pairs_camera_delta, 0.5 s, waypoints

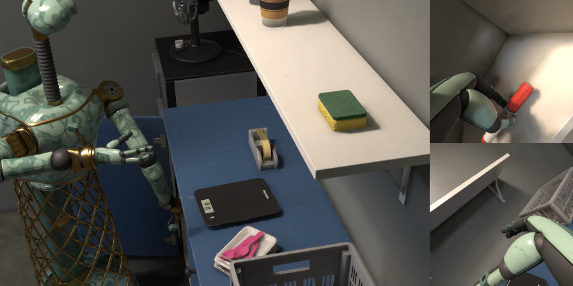R -191 -2 1514, 77 -43 47, 63 40 -67, 81, tips 13 -10 103, 18 89 104, 3 90 105. L -34 303 2139, 19 67 71, -97 23 4, 5, tips 13 -25 104, 13 -47 105, 5 -38 53. Camera 1907, -4 -83 -55

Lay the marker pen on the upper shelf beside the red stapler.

R: position x=+0 y=+0 z=+0 rotation rx=-0.1 ry=+0.0 rz=+0.0 | L: position x=+2 y=+16 z=+13 rotation rx=-0.8 ry=+0.0 rz=+0.2 grip=-5 thumb thumb_x=+2 thumb_y=-14 thumb_z=-4 index index_x=+2 index_y=+13 index_z=-5 middle middle_x=+0 middle_y=+0 middle_z=+0
